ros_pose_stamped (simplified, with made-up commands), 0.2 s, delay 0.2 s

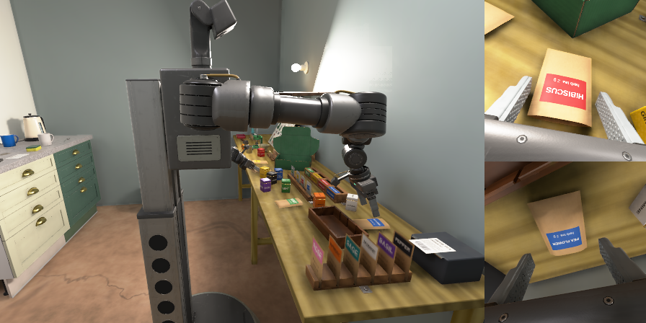R 629 -68 75, 37 -3 -93, 9 100 0, 83. L 312 602 17, 79 27 -56, 33 -95 0, 83. Base. Camera 116 -837 483, 7 96 -28, 100 -7 -1
right_pose: {position: {x: 0.6294, y: -0.0679, z: 0.0746}, orientation: {x: 0.044, y: 0.981, z: -0.008, w: 0.190}}
right_gripper: {position: 0.0830}
left_pose: {position: {x: 0.3120, y: 0.6020, z: 0.0169}, orientation: {x: -0.870, y: -0.146, z: -0.464, w: 0.077}}
left_gripper: {position: 0.0830}
base: {forward: 0.0000, left: 0.0000, turn_left: 0.000}

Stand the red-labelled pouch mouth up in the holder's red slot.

right_pose: {position: {x: 0.6296, y: -0.0681, z: 0.0746}, orientation: {x: 0.044, y: 0.981, z: -0.008, w: 0.190}}
left_pose: {position: {x: 0.3113, y: 0.6022, z: 0.0166}, orientation: {x: -0.870, y: -0.146, z: -0.464, w: 0.076}}
left_gripper: {position: 0.0640}
